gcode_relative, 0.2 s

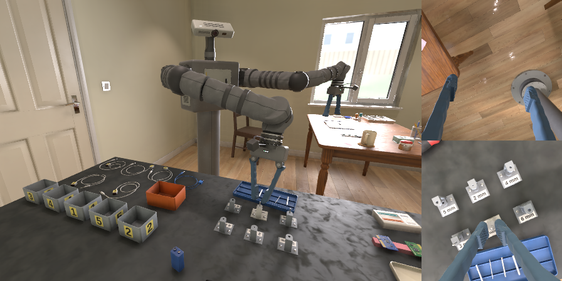R 689 -247 71, 9 -24 -97, -94 -35 0, 13. L 441 615 204, 0 0 -100, 0 -100 0, 124. Camera 1030 -643 407, -80 51 -30, 54 84 0

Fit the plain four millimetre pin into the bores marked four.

T1 G91 G1 X0.9 Y0.1 Z-8.2
